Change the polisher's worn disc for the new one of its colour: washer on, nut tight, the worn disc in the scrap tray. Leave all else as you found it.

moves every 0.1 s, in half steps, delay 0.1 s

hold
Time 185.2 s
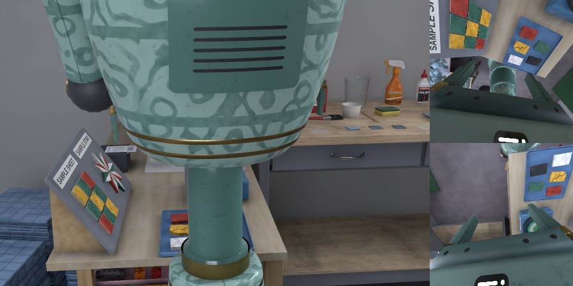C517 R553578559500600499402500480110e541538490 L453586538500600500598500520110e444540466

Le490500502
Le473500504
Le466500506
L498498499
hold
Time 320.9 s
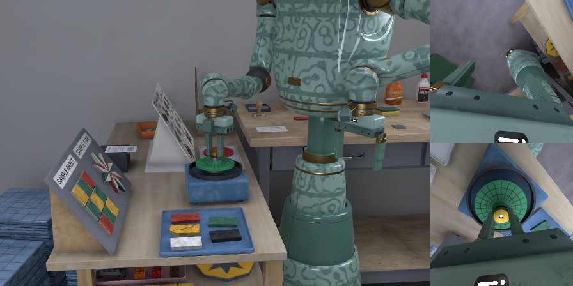C517 R499624617501600500580499440040e537573678 L588604539499600500442499581110e656522536

hold
hold
hold
R500500500500472500500e485500511
R500500500500444500500
R499498502500422500500
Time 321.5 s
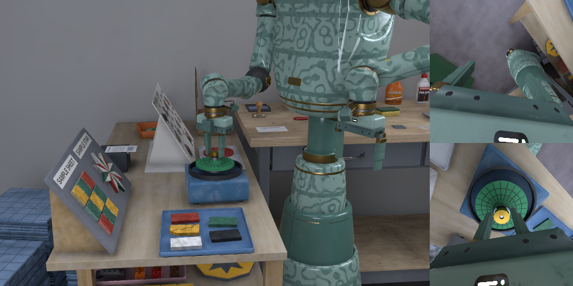C517 R499624617500600501587500451041e535573679 L588604539499600500442499581110e656522536

R499498502500406500500e481500513
R500500500500402500500e495500506
R501500498500400500500e502500501
R500500500502398501500e504500501
R502500501502400501500e500500503
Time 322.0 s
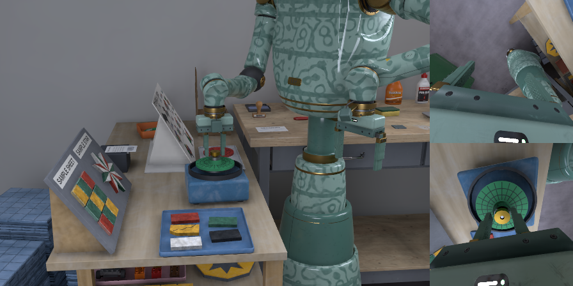C517 R499624617500600501592500538041e532573681 L588604539499600500442499581110e656522536

R500498500500400500500e499500504
R499498502500400500500e500500503
R500500500500398500500e503502500
R500500500500398500500e503502500
R502500501502400501500e503500500
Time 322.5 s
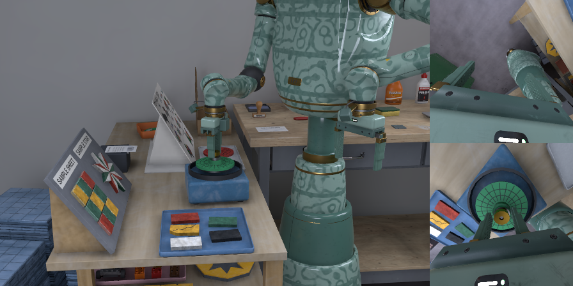C517 R499624617500600500520500598041e532573681 L588604540499600500442499581110e656522536

R500498500502400501500e500500503
R500500500500400500500e499500502
R500500500500400500500e500500503
R502500501500400500500e504500501
R502500501500400500500e504502501
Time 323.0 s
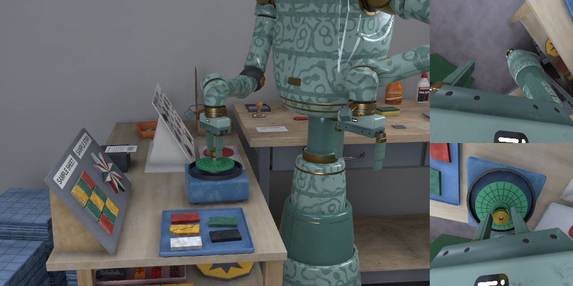C517 R499624617500600500431500572041e532573681 L588604539499600500442500581110e656522536

R500498500500398500500e503502500
R500498500500400500500e501500498
R500498500502400501500e503500500
R500500500502400501500e496500502
R502500501500402500500e495498503
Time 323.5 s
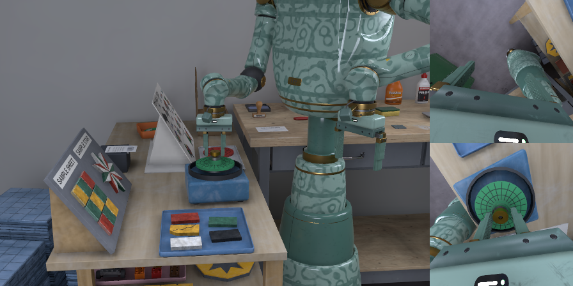C517 R499624617500600500401500484041e532573681 L588604539499600500442499581110e656522536

R499500502500404500500e497498503
R500500500500420500500e501500498
R500500500500440500500
R502498501500470500500
R499498502500490500500
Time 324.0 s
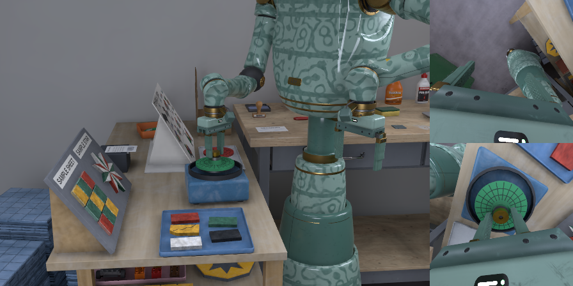C517 R499624617500600500437500422041e531573682 L588604539499600500442499581110e656522536

hold
R500500500500502500460
hold
R502500501500500500500
hold
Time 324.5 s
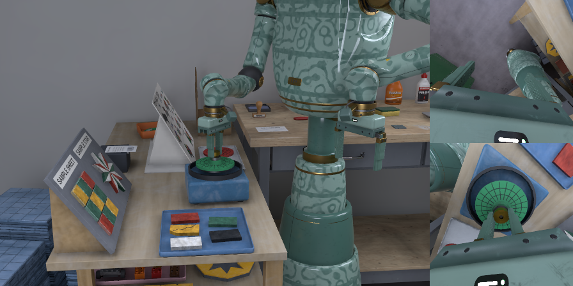C517 R500624617501600500439500421029e531572682 L589604540499600500442499581110e656522536

hold
hold
R500498500500524500500
R500500500500552500500
R500500500500576500500
R500500500500592500500e535502480
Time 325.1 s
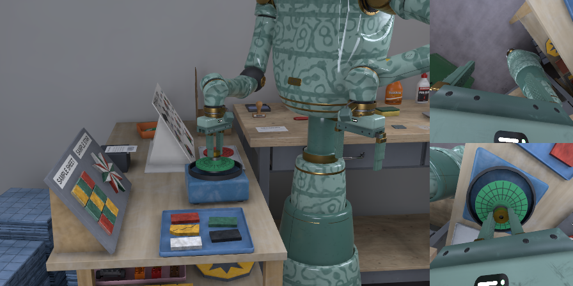C517 R500624617501600500420500440029e535573679 L588604540499600500442500581110e656522536

R500500500500598500500e519500490
R498500499500602500500e504500498
R497500500500600500500e501500498
R497500500498600499500e502500501
R497500500497600500500e497500503
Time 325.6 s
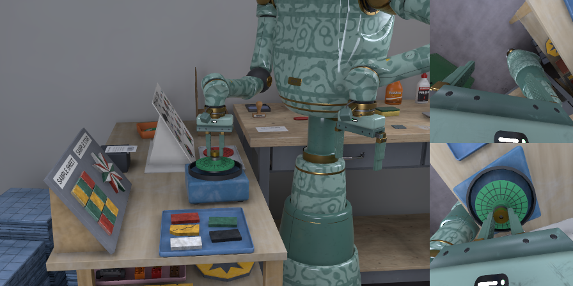C517 R500624617500600500404500530029e538573678 L589604540499600500442499581110e656522536

R497500500497600500500e499500502
R497500500497600500500e500500500
R497500500497600500500e500500500
R496500502497600500500e499502502
R496500502497600500500e503502500
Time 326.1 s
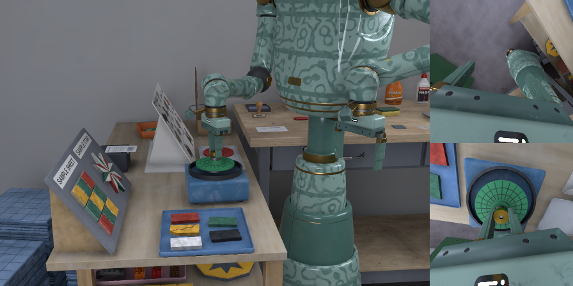C517 R500624617500600501470499595029e538573678 L589604539499600500442499581110e656522536

R496500502497602500500e502500501
R496500502497600500500e502500501
R496500502499600502500e502502501
R496500502499598502500e500502503
R496500502499588502500e503500503
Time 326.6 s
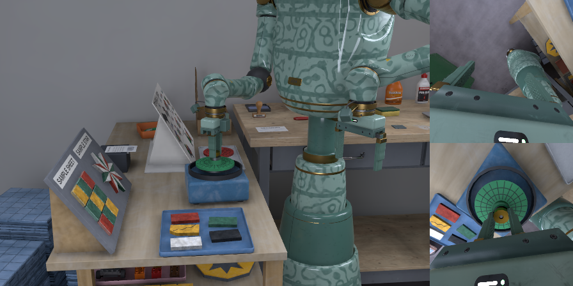C517 R500624617500600501562499579029e537573677 L589604539499600500442499581110e656522536

R496500505499574502500e502500504
R496500505499556502500e502502504
R496500505499540502500e502502504
R496500505499534502500
R497500503499532502500e502502504
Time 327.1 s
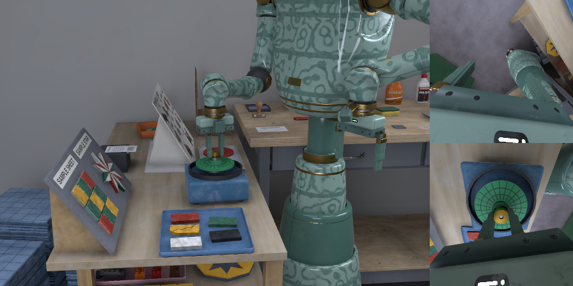C517 R500624617501600501594499533029e538573677 L589604539499600500442499581110e656522536

R497500503499530502500e494502511
R497500503499530502500
R497500503499524502500e506500502
R497500503499516502500
R500500500500496500500
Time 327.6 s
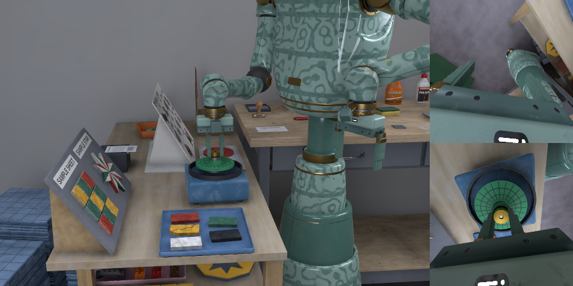C517 R500624617501600501600499509029e537573677 L588604539499600500442499581110e656522536

hold
hold
R502500501500496500500
hold
R500500500500500500500
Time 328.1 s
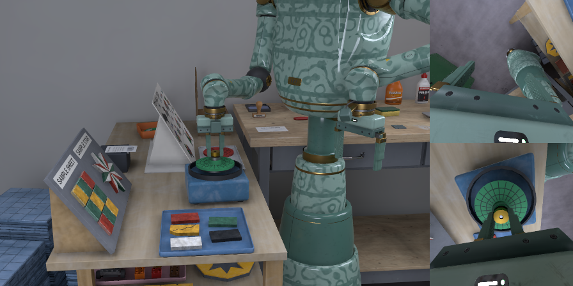C517 R500624617501600501599499511029e537573677 L588604539499600500442499581110e656522536

R500500500500510500500e499500502
R500500500500520500500e500502500
R500500500500522500500
R502500501500518500500e499500502
R502500501500512500500
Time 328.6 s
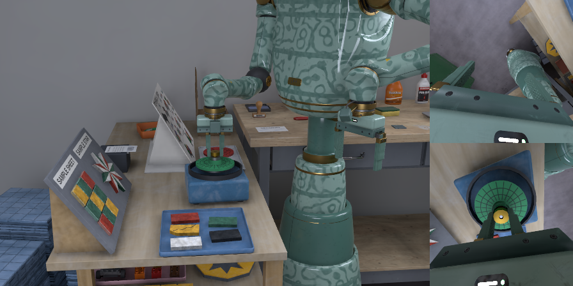C517 R500624617501600501600499501029e537573677 L588604539499600500442500581110e656522536

hold
hold
hold
R500500500500514500500
R500500500500524500500e501500498
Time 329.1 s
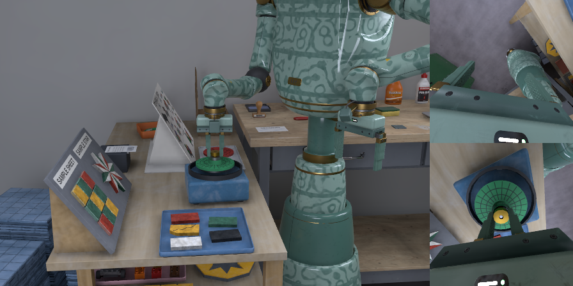C517 R500624617501600501600499495029e537573677 L588604540499600500442499581110e656522536

R502500501500524500500
R502500501500522500500
R502500501500516500500
hold
hold
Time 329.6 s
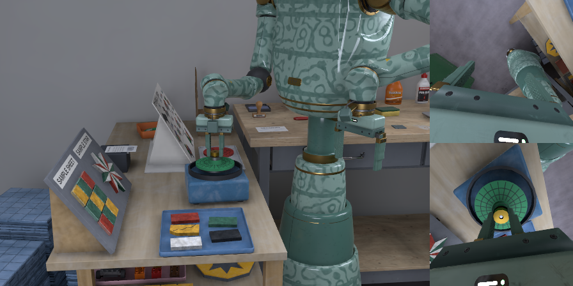C517 R500624617501600501599499483029e538573677 L588604539499600500442499581110e656522536

R502500501500506500526
hold
hold
R500498500
R500486500500502500506
R500468500
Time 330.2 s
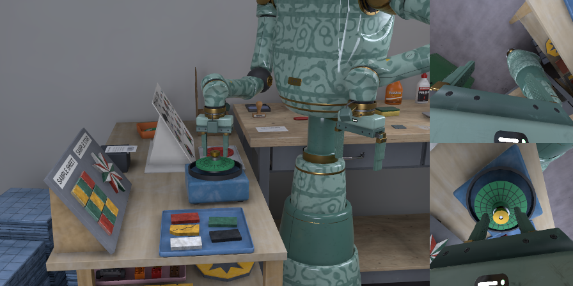C517 R500624617501600501598499481061e538573677 L588604539499600500442499581110e656522536

R502444504500500500513e470498514
R505420512e451496527
R515410526500500500512e440494541
R525418542e430490556
R528434544501500498504e429484558
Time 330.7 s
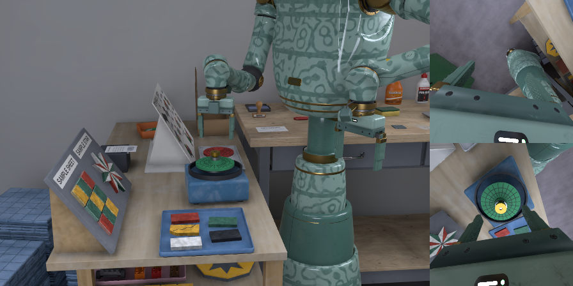C517 R502605621500600500598500480086e525572686 L588604539499600500442499581110e656522536

R523456535e439480546
R515476523e459484528
R505490509
hold
hold
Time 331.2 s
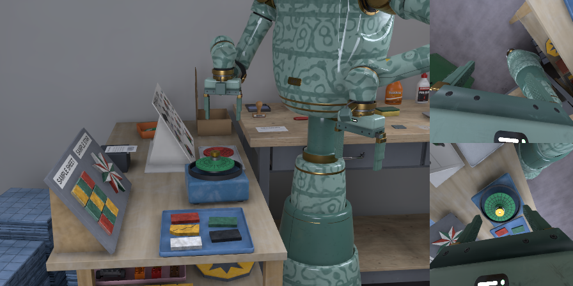C517 R506597627500600501598500480090e516569693 L588604540499600500442499581110e656522536

hold
hold
hold
R502498501
hold
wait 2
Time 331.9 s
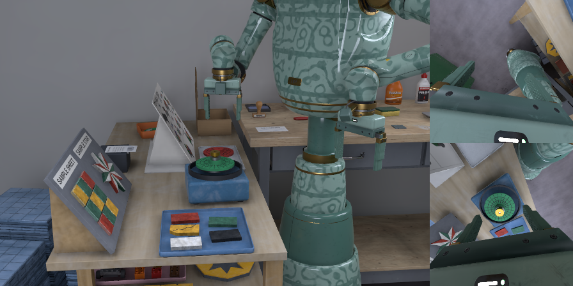C517 R506597627501600501598499480090e516569693 L588604539499600500442499581110e656522536

hold
R500500500
hold
hold
hold
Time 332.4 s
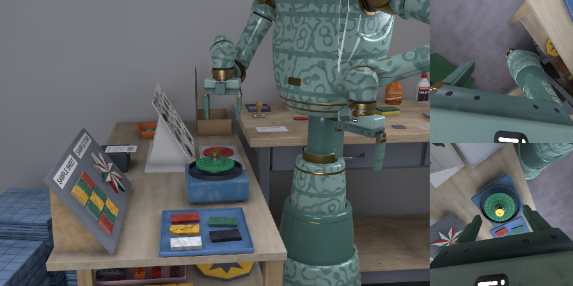C517 R506597627501600501598499480090e516569693 L588604539499600500442499581110e656522536

hold
hold
hold
hold
hold
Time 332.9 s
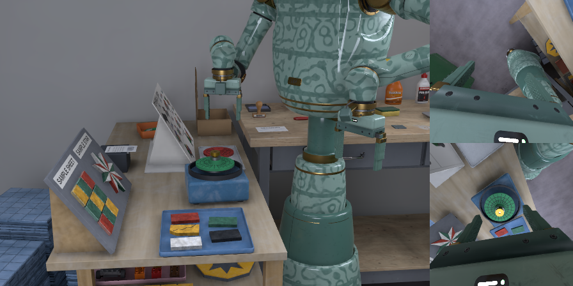C517 R506597627501600501598499480090e516569693 L588604539499600500442499581110e656522536

done
